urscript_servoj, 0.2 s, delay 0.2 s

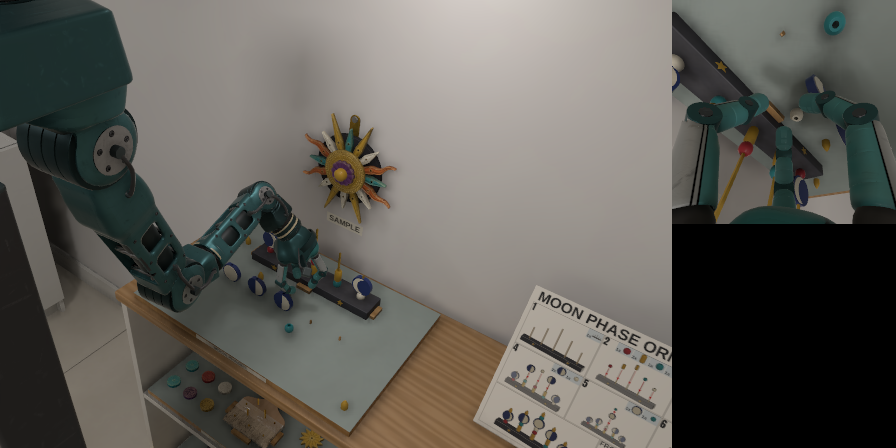R joints -4 15 87 -42 -83 -104, 521 -54 95, 15 -5 -99, -30 95 -9, 35, tips 0 -26 153, 23 13 152, -22 13 153. Torso joints 803. Base. Camera -302 -552 952, 72 37 -58, 50 -86 8
servoj([-0.0630, 0.2613, 1.5148, -0.7342, -1.4492, -1.8100])
rq_move(194)
set_thumb([0.000, -0.026, 0.153])
set_index([0.023, 0.013, 0.152])
set_middle([-0.022, 0.013, 0.153])
set_torso([0.803])
set_base([0.000, 0.000, 0.0000])

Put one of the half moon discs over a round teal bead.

servoj([-0.0807, 0.3338, 1.4145, -0.6453, -1.5335, -1.9912])
set_index([0.022, 0.013, 0.152])
set_base([0.000, 0.000, -0.0003])
